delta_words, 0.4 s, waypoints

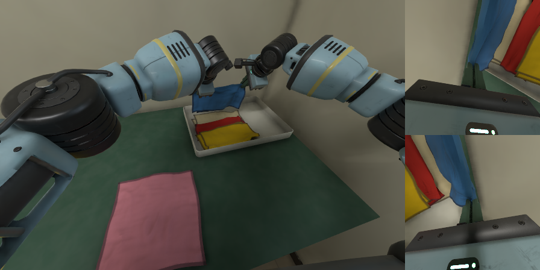R 175 263 570, -18 75 64, -18 -66 73, 2. L -14 267 519, -17 76 62, 20 65 -74, 2. Base. Head -5 45. Camera 440, 0 71 71, 100 0 0

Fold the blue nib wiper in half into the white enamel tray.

R down 4 tipaway 0 close 1 L down 4 tipaway 0 close 2 B500500500
